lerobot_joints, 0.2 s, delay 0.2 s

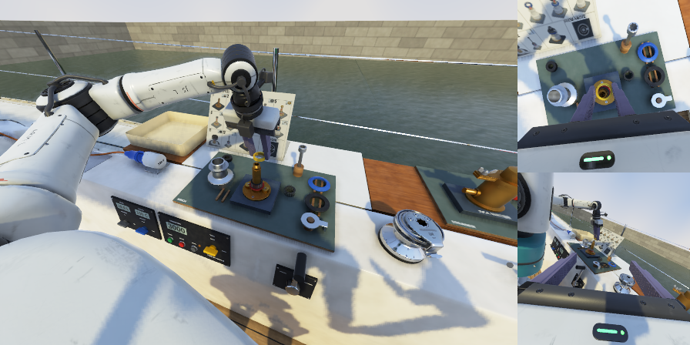R joints -34 30 69 129 -40 88 -65, 258 -301 275, 49 87 -7, 86 -46 21, 128. L joints 100 58 -85 109 -99 90 60, 518 286 194, 36 5 -93, 16 -99 0, 39. Torso joints 306. Base. Head 33 40. Camera 141 46 495, 64 41 -65, 54 -84 0
{"right_j1.pos": -33.5, "right_j2.pos": 30.2, "right_j3.pos": 69.1, "right_j4.pos": 128.7, "right_j5.pos": -40.2, "right_j6.pos": 87.7, "right_j7.pos": -64.6, "right_grip.pos": 100, "left_j1.pos": 100.3, "left_j2.pos": 57.6, "left_j3.pos": -85.4, "left_j4.pos": 108.7, "left_j5.pos": -99.0, "left_j6.pos": 90.0, "left_j7.pos": 59.7, "left_grip.pos": 31, "t1.pos": 306.4, "forward.pos": 0.0, "left.pos": 0.0, "turn_left.pos": 0.0, "pan.pos": 32.9, "tilt.pos": 40.4}

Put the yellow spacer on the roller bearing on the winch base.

{"right_j1.pos": -33.5, "right_j2.pos": 30.2, "right_j3.pos": 69.1, "right_j4.pos": 128.7, "right_j5.pos": -40.2, "right_j6.pos": 87.7, "right_j7.pos": -64.6, "right_grip.pos": 100, "left_j1.pos": 98.9, "left_j2.pos": 60.3, "left_j3.pos": -85.5, "left_j4.pos": 110.9, "left_j5.pos": -99.0, "left_j6.pos": 88.3, "left_j7.pos": 56.5, "left_grip.pos": 27, "t1.pos": 306.4, "forward.pos": 0.0, "left.pos": 0.0, "turn_left.pos": 0.0, "pan.pos": 32.8, "tilt.pos": 40.4}
